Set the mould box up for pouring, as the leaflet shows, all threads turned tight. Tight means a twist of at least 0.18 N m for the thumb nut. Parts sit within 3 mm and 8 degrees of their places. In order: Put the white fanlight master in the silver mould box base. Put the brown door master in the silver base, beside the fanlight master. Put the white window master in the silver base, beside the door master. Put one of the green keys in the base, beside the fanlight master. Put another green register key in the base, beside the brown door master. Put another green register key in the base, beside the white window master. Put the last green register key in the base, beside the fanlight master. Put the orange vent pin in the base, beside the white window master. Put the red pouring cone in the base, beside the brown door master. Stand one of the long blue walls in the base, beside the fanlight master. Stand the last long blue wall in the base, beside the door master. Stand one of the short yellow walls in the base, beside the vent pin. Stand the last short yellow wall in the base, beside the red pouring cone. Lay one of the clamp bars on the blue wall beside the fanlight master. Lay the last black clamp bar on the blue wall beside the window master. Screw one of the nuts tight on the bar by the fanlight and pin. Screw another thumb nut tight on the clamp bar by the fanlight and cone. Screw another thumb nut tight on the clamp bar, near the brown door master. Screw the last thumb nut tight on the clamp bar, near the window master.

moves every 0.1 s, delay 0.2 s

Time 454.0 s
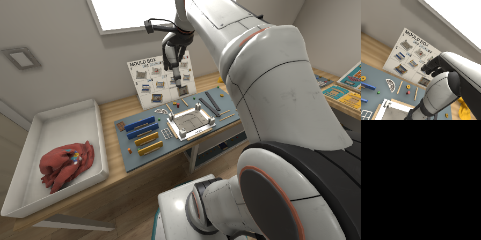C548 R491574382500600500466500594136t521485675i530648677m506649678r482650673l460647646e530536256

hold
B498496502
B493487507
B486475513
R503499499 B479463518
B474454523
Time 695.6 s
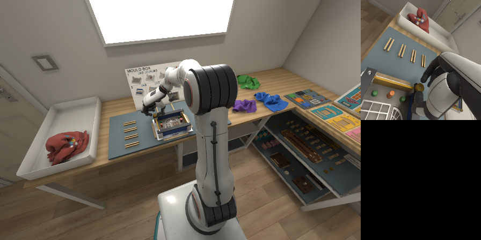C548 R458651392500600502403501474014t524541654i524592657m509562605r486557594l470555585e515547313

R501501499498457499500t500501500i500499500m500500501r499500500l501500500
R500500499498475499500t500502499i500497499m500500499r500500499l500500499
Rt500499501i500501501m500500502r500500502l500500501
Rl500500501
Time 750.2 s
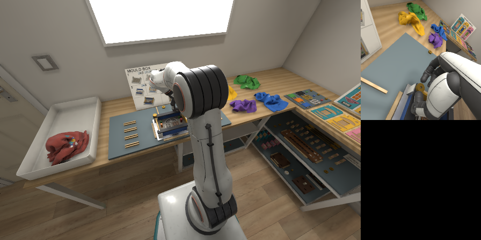C548 R502651406500600498587501549015t524540654i525592656m509562605r486557594l470556584e514542302

R501498499501454501500
R501498499502464501500
R501498500502475501500
R500499500501480501500
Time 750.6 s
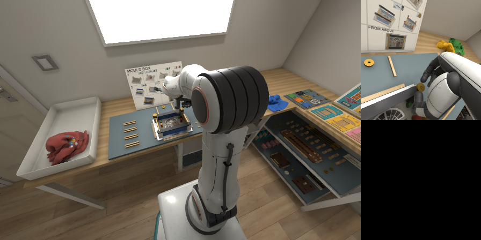C548 R502651406501600499539501592015t524540654i525592656m509562605r486557594l470556585e521537289

R501499500501481501500
R501498500501481501500
R501498500500481501500
R501499500500482501500
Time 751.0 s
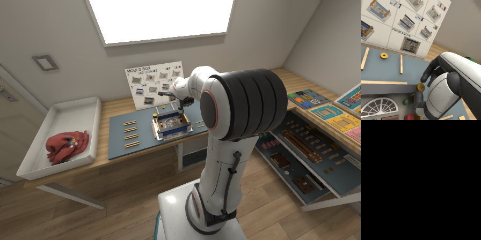C548 R502651407500600499507501600015t524540654i525592656m509562605r486557594l470556585e524536286

R500499501501484501500
R500499500501485500500
R501500500500485500500
R500500500500485501500
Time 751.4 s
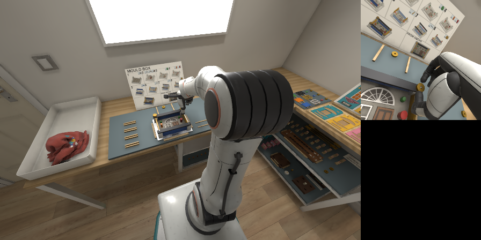C548 R502651407501600500486500599015t524540654i525592656m509562605r486557594l470556585e525536286

R500499500500485501500
R500498500500486501500
R501499500500485501500
R500500500500481501500
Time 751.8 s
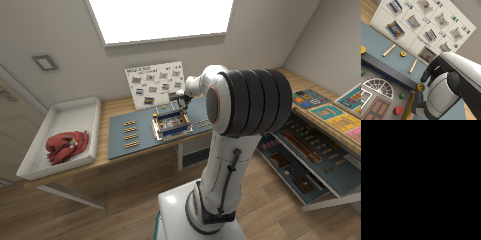C548 R502651407501600500462500593015t524540654i525592656m509562605r486557594l470556585e526537288

R500500500500478501500
R500499501500476501500
R500499500500477501500
R500499500499474500500
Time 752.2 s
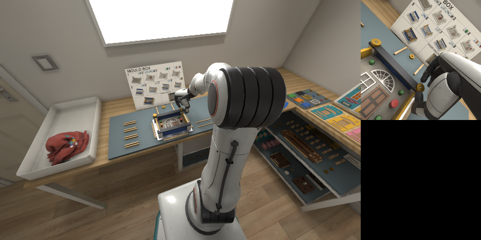C548 R502651408501600500438500578015t524540654i525592656m509562605r486557594l470556585e527538294

R500500499499466500500
R500501500499459500500
R500500499499455501500t500501500i500499500
R500500499498452501500t500504499i500497499m500500498r500500498l501500498
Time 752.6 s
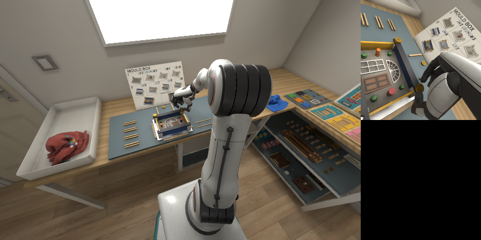C548 R502651408502600501408501539015t524540654i525592656m509562605r486557594l470556585e529543306

R500501499498450500500t500501500i500499500m499500500r499500500l501500500
R499501498498450499500t500504499i500497499m500500498r500500498l500500498
R499501498498453499500t500499501i500501501m500500502r500500501l500500501
R500500499498471499500t500501500i500498500m500499500r500500499l500500499
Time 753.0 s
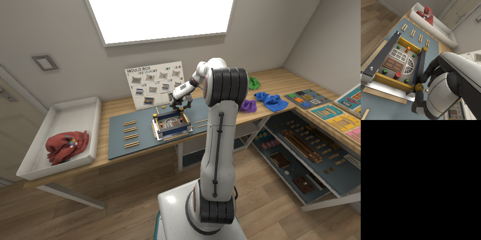C548 R501651408500600502406501467012t524543654i525590656m509562604r486557593l470556584e529554324

R501500499497490499500t500499501i500500501m500500502r500500501l500500501
hold
R501501499499500499500
hold
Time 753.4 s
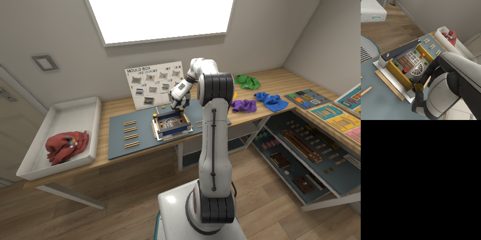C548 R501651407500600500418500443011t524543655i525590657m509562605r486557593l469556584e527560331

Rl501500500
Rt500503500i500497500
R500499499t500505500i500495500
Ri500495500
Rt500499500i501495500
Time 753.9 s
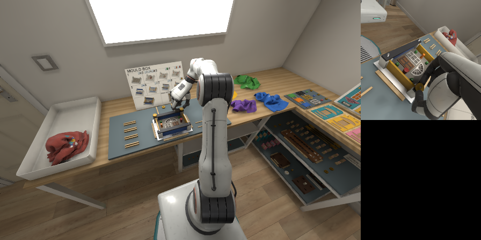C548 R501651407501600500418501443008t524545655i525587657m509562605r486557594l470556584e527560331

Rt500502498i500497498
Rt501508496i502492495m500500496r500501496l500500497
Rt502515494i503487493m500499495r500500496l501500496
Rt502515494i503487493r500500496
R501499499500503500500t501516493i502486493m500500495r500500496l501501496
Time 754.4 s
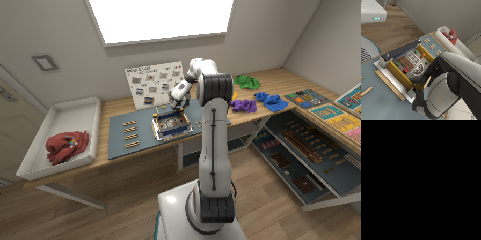C548 R501651407501600500418501443006t525546654i526585656m509561601r486557590l470556581e527560331

R501499498500521500500i502485493m500500495r500500496
R501499499500539500500r500501496l501501497
R501499499501548500500t503516493m500500496r500501496l500501497
R502499499501550500500m500500496r499501496l500501497
